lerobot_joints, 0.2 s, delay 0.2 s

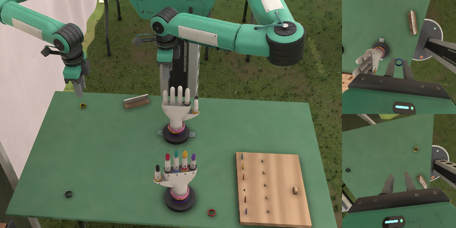R joints 70 62 -81 129 -102 89 -28, 434 -260 178, -1 1 -100, -100 -8 1, 31. L joints 88 19 -100 132 -99 83 28, 332 15 196, 0 0 -100, -100 -8 0, 22. Torso joints 667. Base. Camera 1388 207 1094, -69 -12 -71, -16 99 -1
{"right_j1.pos": 69.7, "right_j2.pos": 61.6, "right_j3.pos": -80.7, "right_j4.pos": 128.6, "right_j5.pos": -102.3, "right_j6.pos": 88.7, "right_j7.pos": -28.4, "right_grip.pos": 28, "left_j1.pos": 88.2, "left_j2.pos": 19.0, "left_j3.pos": -99.9, "left_j4.pos": 131.6, "left_j5.pos": -98.6, "left_j6.pos": 83.2, "left_j7.pos": 27.8, "left_grip.pos": 20, "t1.pos": 666.8, "forward.pos": 0.0, "left.pos": 0.0, "turn_left.pos": 0.0}

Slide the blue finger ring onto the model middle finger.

{"right_j1.pos": 69.7, "right_j2.pos": 61.6, "right_j3.pos": -80.7, "right_j4.pos": 128.6, "right_j5.pos": -102.3, "right_j6.pos": 88.7, "right_j7.pos": -28.4, "right_grip.pos": 28, "left_j1.pos": 94.5, "left_j2.pos": 27.2, "left_j3.pos": -93.0, "left_j4.pos": 128.7, "left_j5.pos": -87.6, "left_j6.pos": 86.8, "left_j7.pos": 16.0, "left_grip.pos": 16, "t1.pos": 666.7, "forward.pos": 0.1, "left.pos": -0.2, "turn_left.pos": 0.0}
